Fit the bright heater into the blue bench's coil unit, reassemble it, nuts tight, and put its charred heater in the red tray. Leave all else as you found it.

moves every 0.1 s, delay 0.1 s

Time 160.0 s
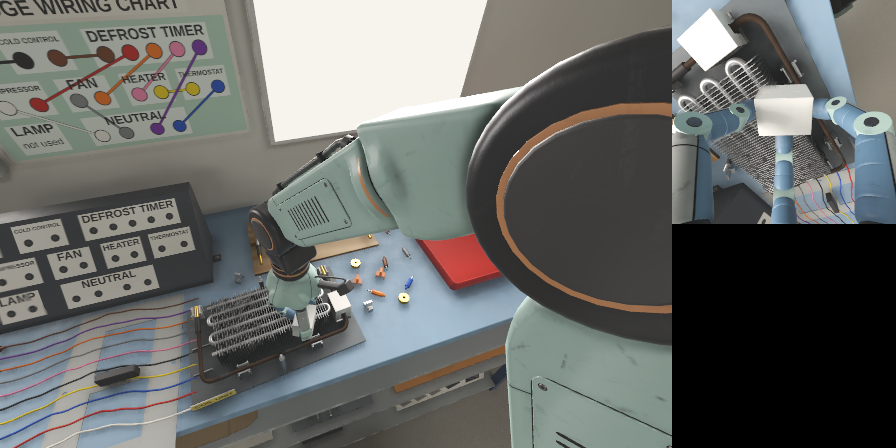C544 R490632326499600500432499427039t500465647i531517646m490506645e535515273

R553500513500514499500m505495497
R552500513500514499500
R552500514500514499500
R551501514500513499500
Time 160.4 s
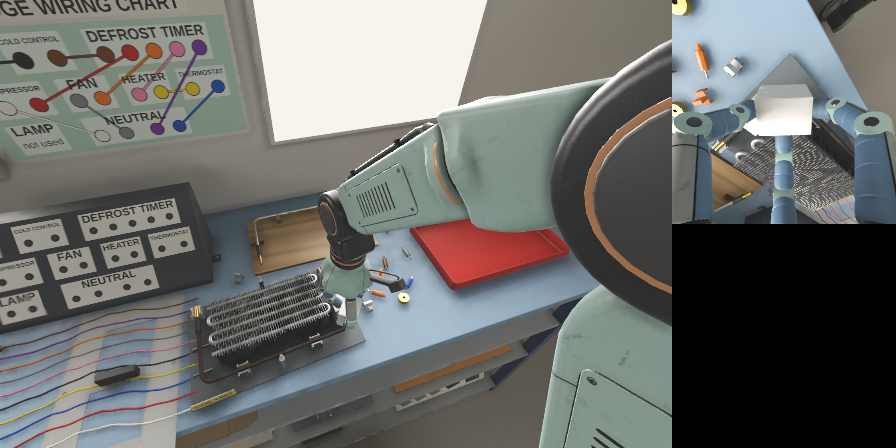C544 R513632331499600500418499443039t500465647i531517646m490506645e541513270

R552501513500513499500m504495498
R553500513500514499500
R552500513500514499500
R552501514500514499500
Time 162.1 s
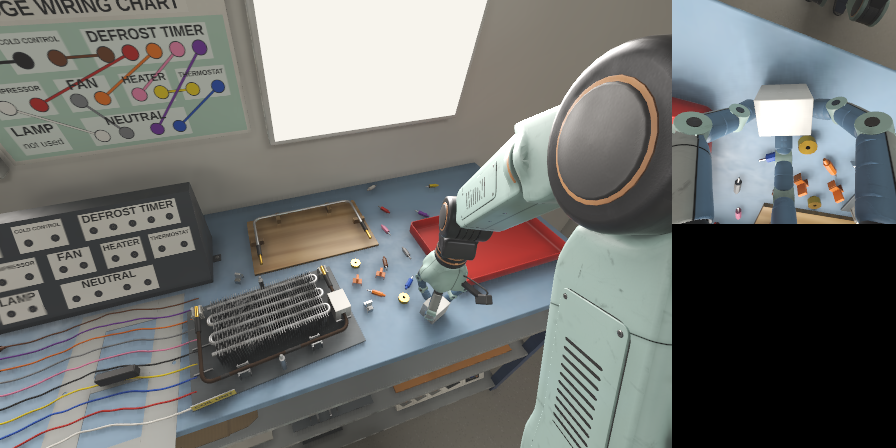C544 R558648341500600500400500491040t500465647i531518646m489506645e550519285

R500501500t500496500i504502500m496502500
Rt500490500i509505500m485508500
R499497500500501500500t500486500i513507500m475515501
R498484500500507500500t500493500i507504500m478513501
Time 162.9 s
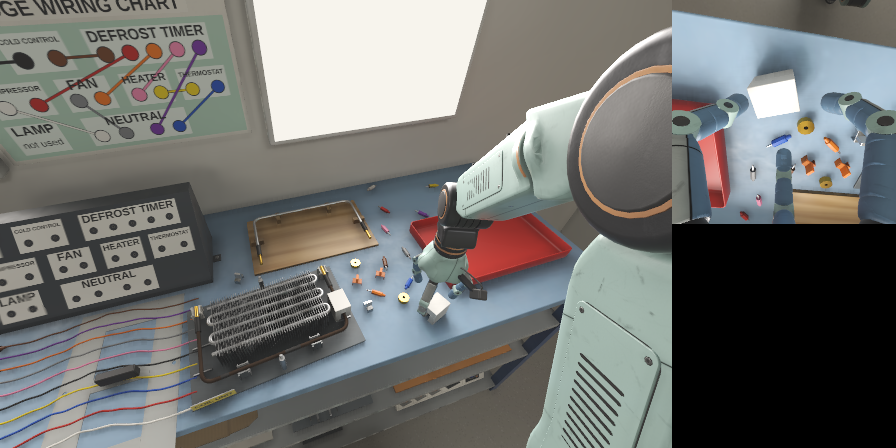C544 R552639341500600500403500525075t500455647i541523646m462522646e547516279

R445498501500551501500
R444500501500552501500
R446501500499551501500
R447501500500549501500
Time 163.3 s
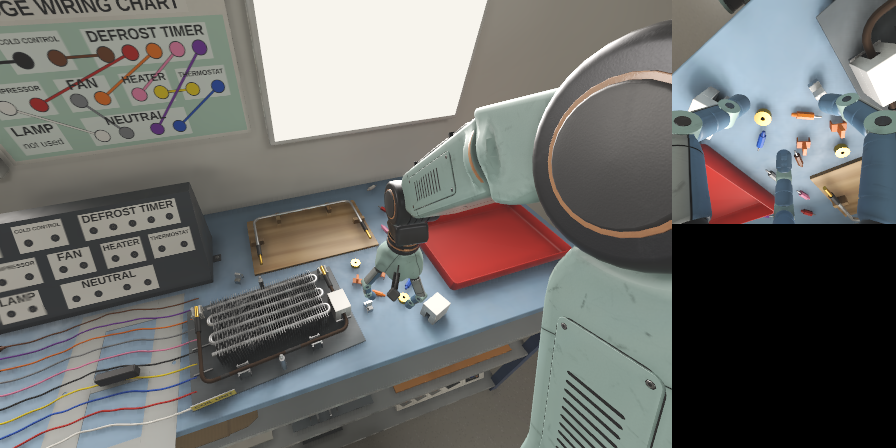C544 R528639342501600500447501585074t500455647i540522646m461522647e541517280

R451501500500545501500
R460501500500538502500
R472502501500529502500
R486502500500516501500
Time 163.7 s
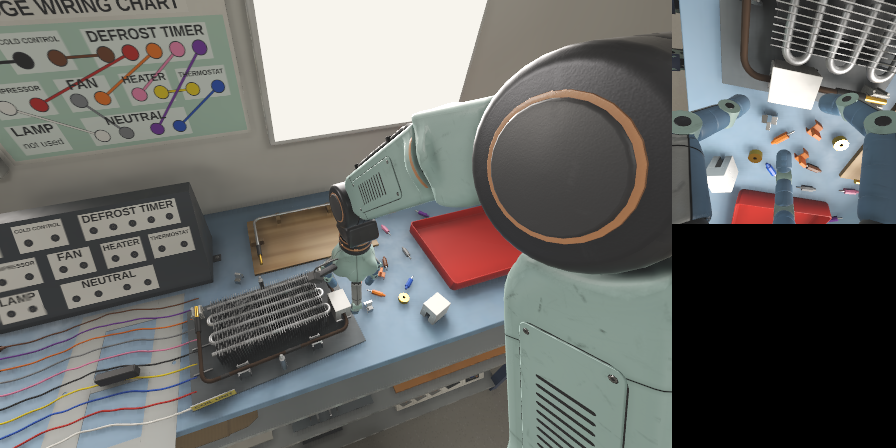C544 R510639343501600500505500600074t500455647i540522646m461522647e535519283

R495501500
hold
hold
hold
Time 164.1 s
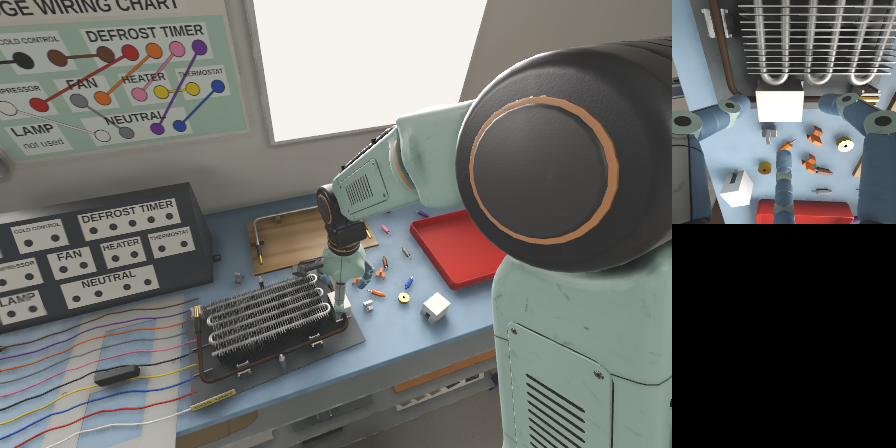C544 R507639343500600500514500599074t500455647i540522646m461522647e535520283

R500507498t500505500i496498500m504498500
R501513497
R501515498t500505500i496498500m504498500
R500512499t500505500i496498500m504497500
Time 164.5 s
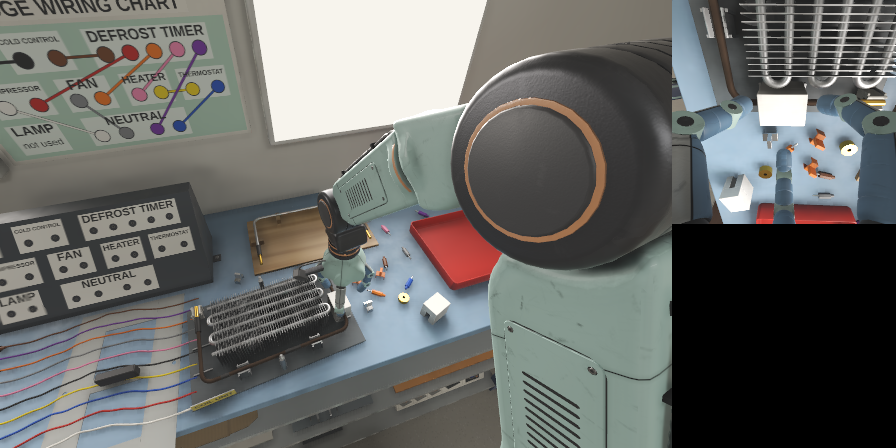C544 R507643342500600500514500599067t500459647i537521646m464521647e534521285

R500508499t500506500i496498500m504497500
R500504500t500506500i496498500m504497500
R500502500t500501500i496498500m505498500
Ri496498500m505498500
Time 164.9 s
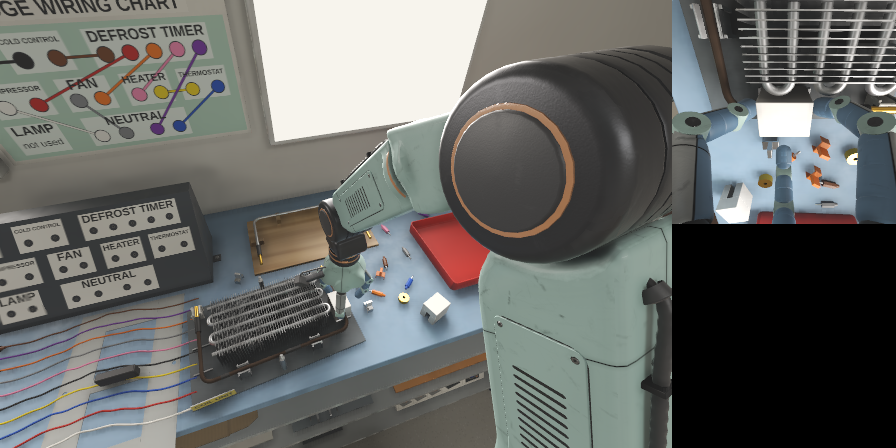C544 R507646342500600500514500599058t500464647i533519646m468518647e533522286

Ri501500500m505498500
Ri501500500m504497500
Rm504497500
Rm504497500
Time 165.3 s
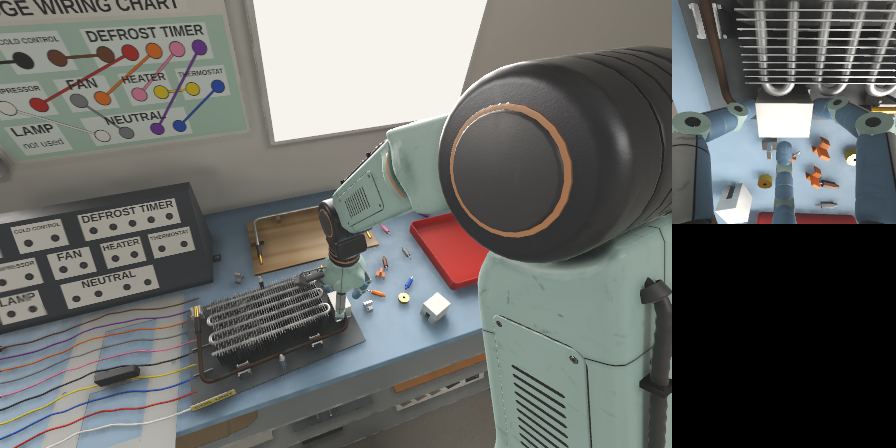C544 R507646342500600500514500599054t500463647i533519647m474515647e533522286

Rm504498500
Rm505498500
Rm505498500
Rm504497500
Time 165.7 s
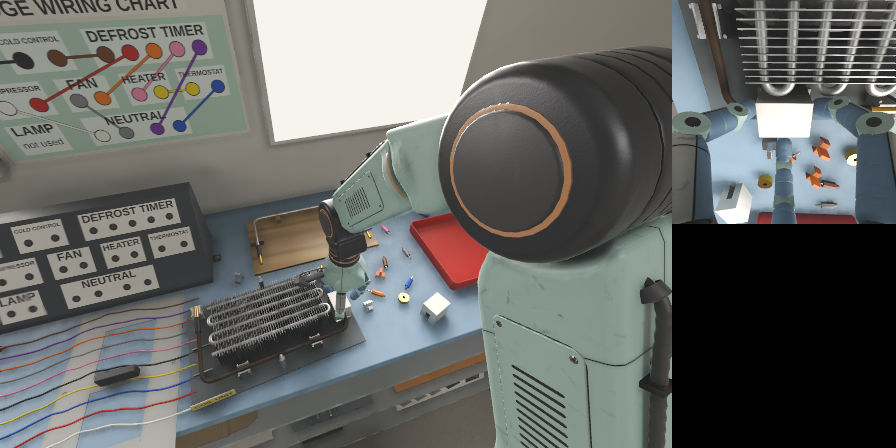C544 R507646342500600500514500599051t500463647i533519647m479513647e533522286

Rm504497500
Rm504497500
Rm505497500
Rm505497500
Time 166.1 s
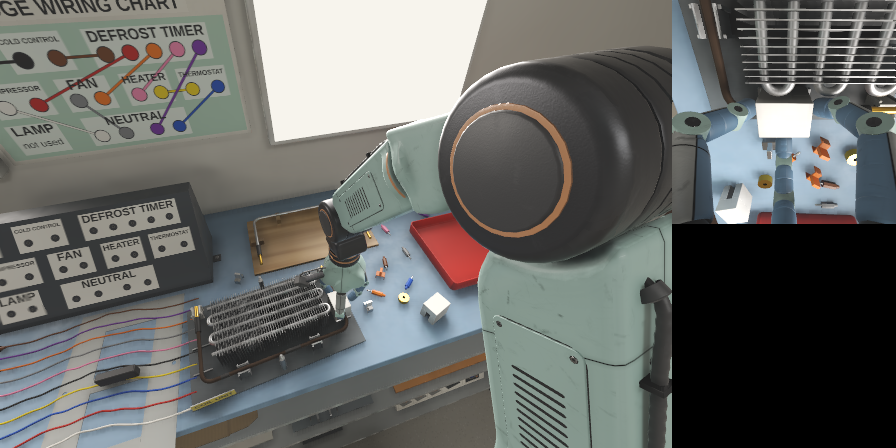C544 R507646342500600500514500599047t500463647i533519647m483509647e533522286

Rm505497500
Rt500504499i497498499m503498498
Rt500509498i491495498m508495495
Rt500513497i485492496m513492492
Rt500514496i485491495m515491491
Rt500513496
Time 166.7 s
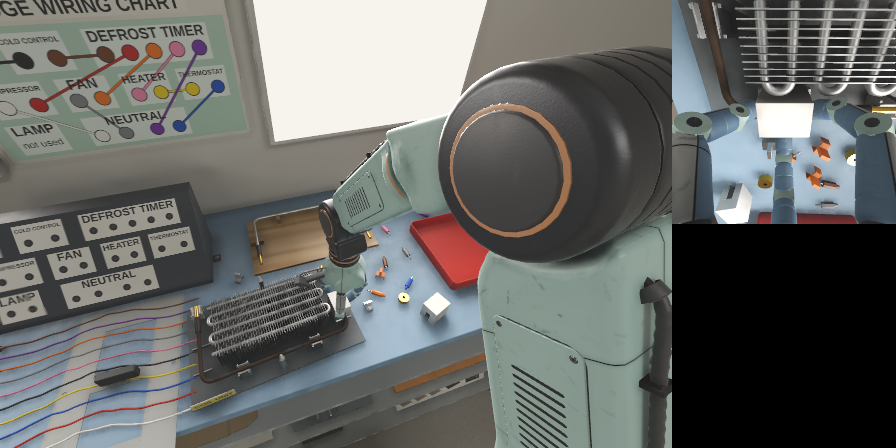C544 R507646342500600500514500599041t500466647i530518646m487507646e533522286

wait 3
R500499501
R500498501
R500496500
R499494500
R499493500
R500495500i488488495m509495495
hold
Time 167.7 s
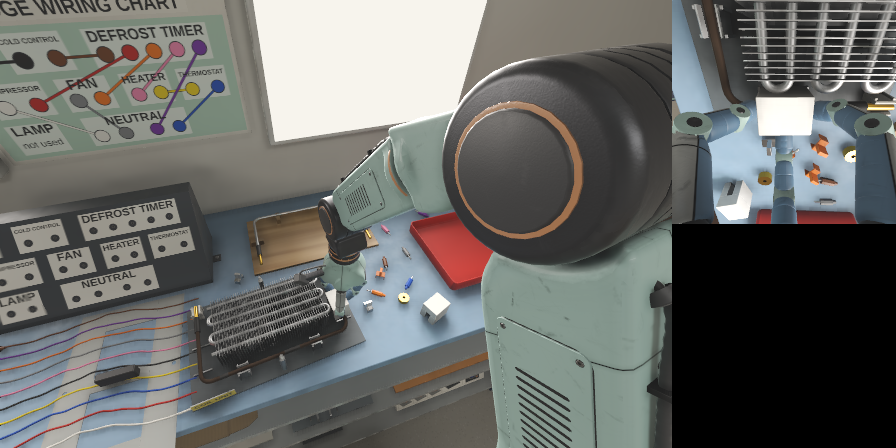C544 R507644342500600500514500599038t500466646i530519646m490506644e534521285

hold
hold
R500496499
R500490499500501500500i488487495m508495495
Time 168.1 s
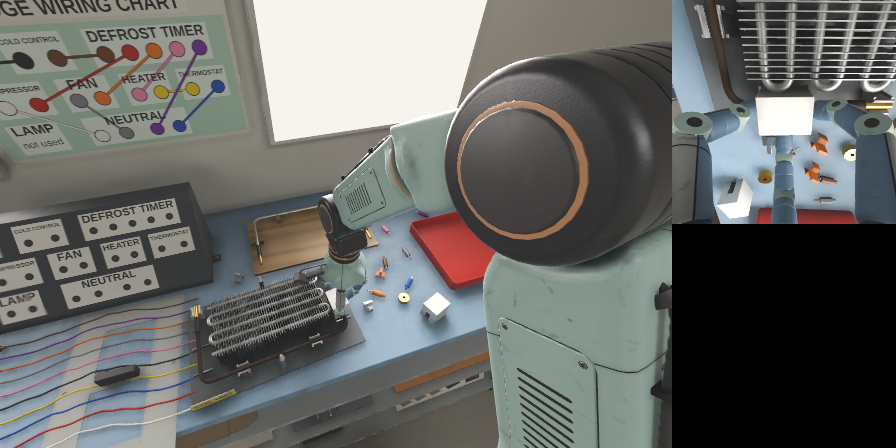C544 R507643342500600500514500599038t500466646i530519646m490506645e534521284

R501480500500504500500
R505473499500508500500
R520477495500511500500i488487495m507495496
R537486489500514500500
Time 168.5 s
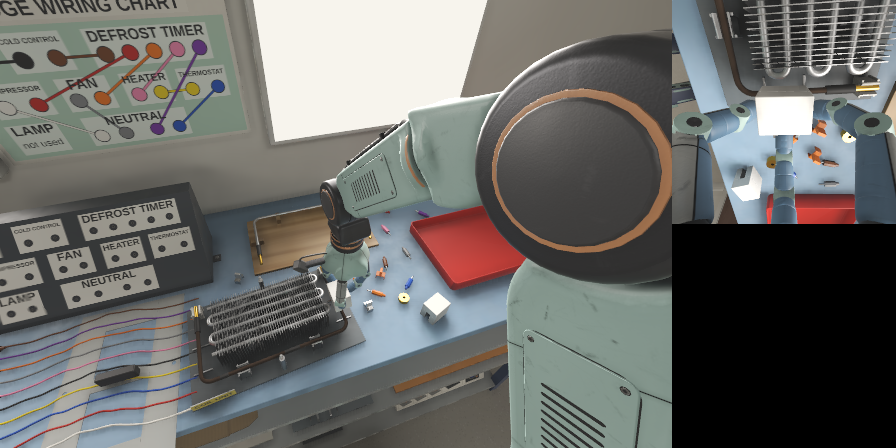C544 R511634341500600500525500597038t500466646i530518646m490506644e538517278

R547494486499514500500
R549499486499514500500
R547507487500515499500
R542516488500515499500i489486495m506495497
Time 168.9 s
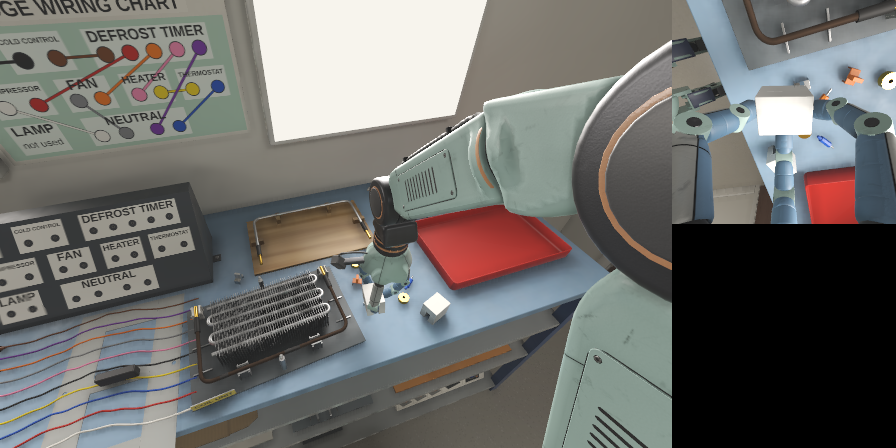C544 R531633334499600500545500589038t500466646i530518646m490506644e544513270

R527526492500514499500
R511532497500511499500
R503529500500507499500
R500521500
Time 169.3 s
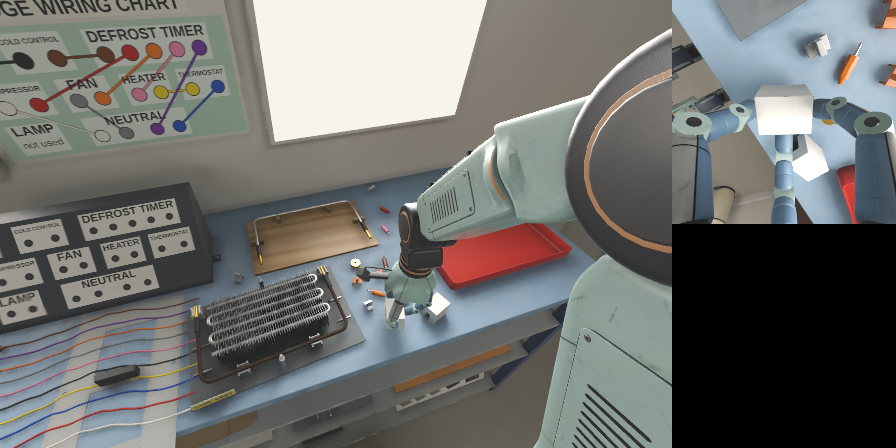C544 R539645332500600500559500580038t500465646i531517646m491505645e544515277

R500510500m505496497
R500503500500500500500
R500501500
hold
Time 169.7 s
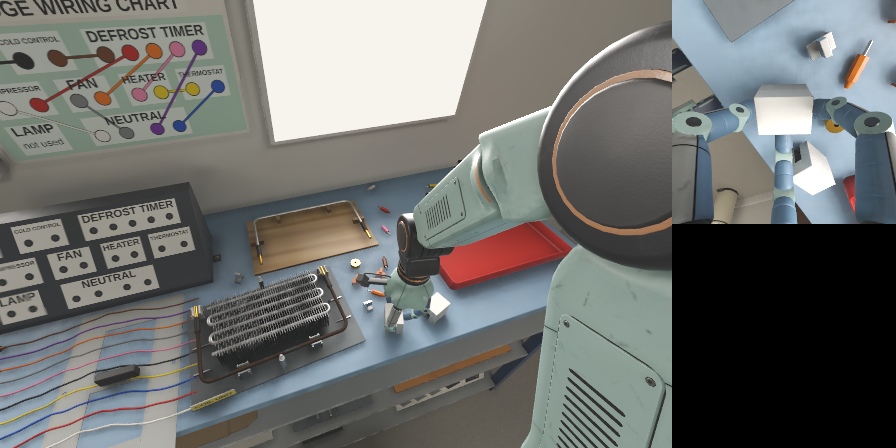C544 R538648332500600500560500580038t500465646i531517646m490505645e544516279

Rt500510497i490491497m503497498
Rt500503499i497496499m501499499
R499500500t500499500i501500500m499501500
Rt500497500i503501500m498502500
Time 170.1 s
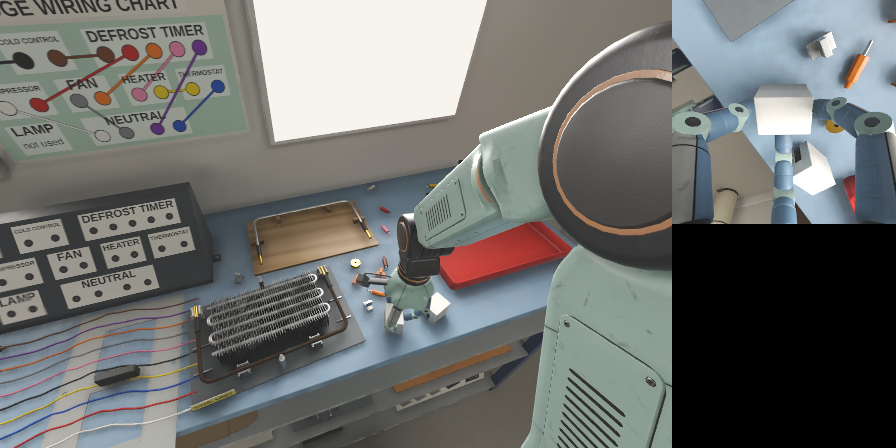C544 R538648332500600500560500580040t500464647i531518646m489506645e544516279

R500501500t500495500i504502500m496503500
Rt500488500i511506500m478513501
R500497500t500491500m476514502
R500488500t500498500i504503500m480512501
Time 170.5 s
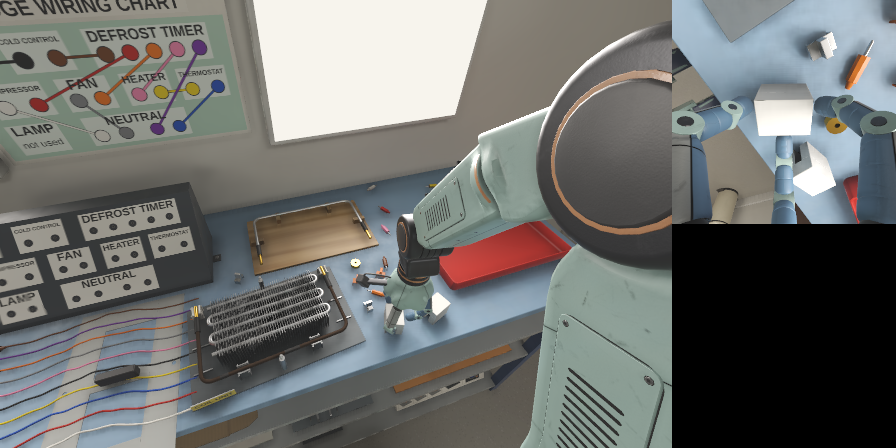C544 R538647332500600500560500580066t500454647i540523646m474515646e544516278

R500478500t500503500i497499500
R500471500i496498501m495503500
R500469500m498501500
R500479500
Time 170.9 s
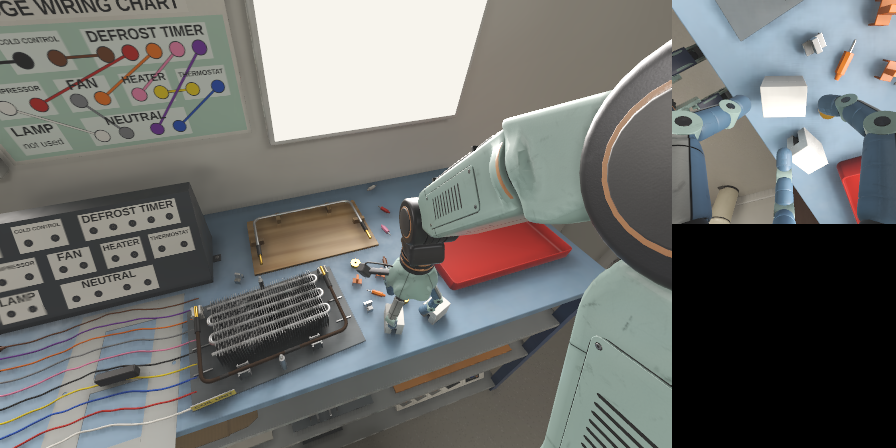C544 R538636332500600500560500580071t500456647i538522647m463521646e545513270

hold
hold
hold
Rm499500500
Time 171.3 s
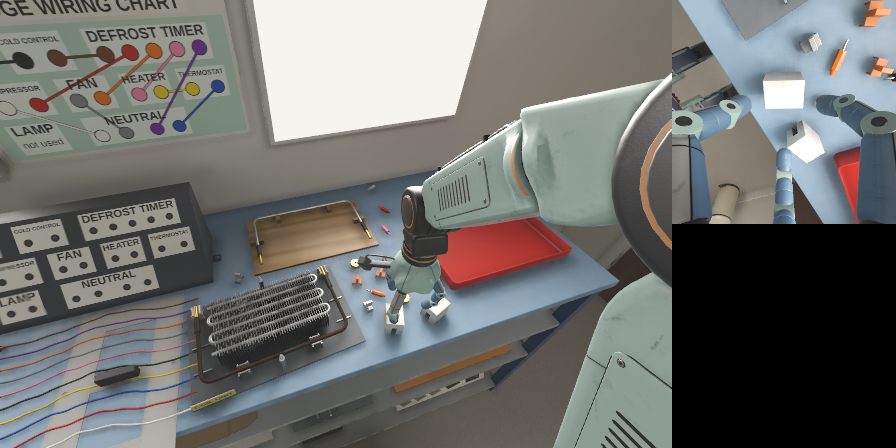C544 R538634332500600500560500580070t500457647i537522647m463521646e545512269

Rt500495502i505503502m494503502
Rt500482503i516509503m484509503
Rt500471502i526515501m473515502
Rt500469498i527516498m472516498
R500499500t500479497i519511497
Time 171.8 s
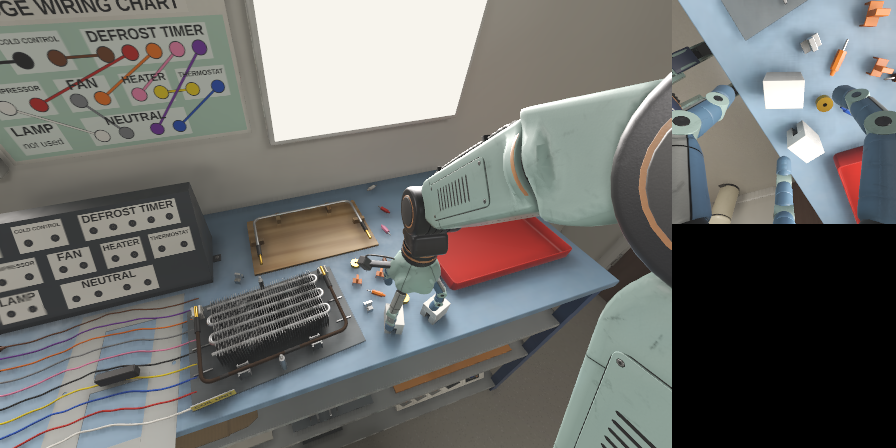C544 R538634332500600500560500580126t500429649i561535649m438535649e545512269

hold
R500500500
hold
Rt500500499i503502498m499501499
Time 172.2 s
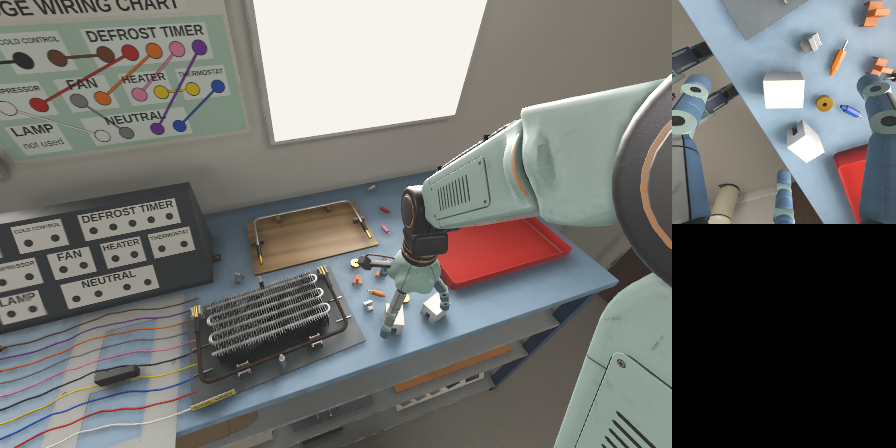C544 R538634332500600500560500580142t500418647i570541647m430540647e545512269

Rt500507503i495497502m508496503
Rt500512504i492495503
Rt500512504m508495503
Rt500512504i492495503m508495503
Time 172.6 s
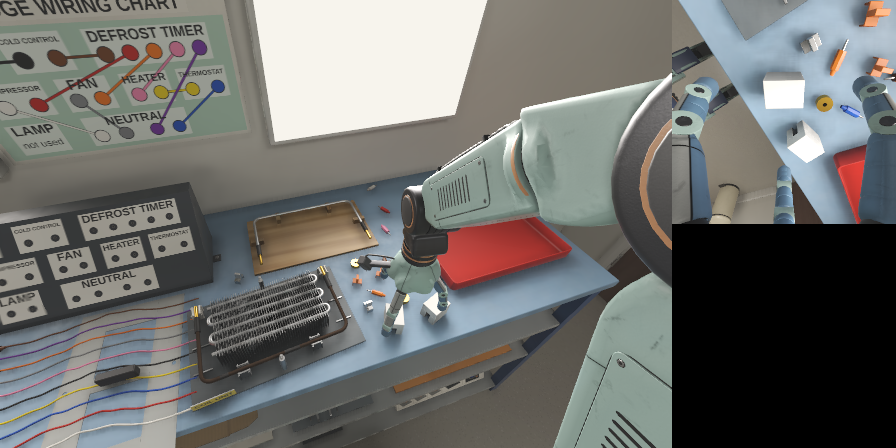C544 R538634332500600500560500580130t500429650i565537649m436537649e545512269

Rt500512503i492495502m508495502
Rt500512502i492495502m508495502
Rt500510502i492495502m508495502
Rt500508501i491495502m508495502
